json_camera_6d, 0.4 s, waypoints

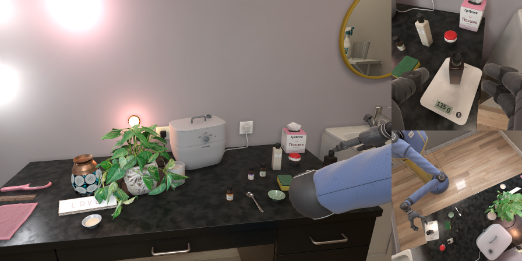R 648 69 1074, -18 36 92, 96 -12 24, 89, tips 0 -57 177, 15 55 178, -15 55 178. Camera 670, -4 -94 -33
{"arm": {"position": [0.648, 0.069, 1.074], "rotation": [-0.196, -0.927, 0.320, 0.964, -0.123, 0.235], "gripper": 0.089, "thumb": [0.000, -0.057, 0.177], "index": [0.015, 0.055, 0.178], "middle": [-0.015, 0.055, 0.178]}}

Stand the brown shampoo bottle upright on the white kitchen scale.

{"arm": {"position": [0.651, 0.060, 1.065], "rotation": [-0.197, -0.924, 0.328, 0.964, -0.122, 0.235], "gripper": 0.089, "thumb": [0.000, -0.057, 0.177], "index": [0.015, 0.055, 0.178], "middle": [-0.015, 0.055, 0.178]}}
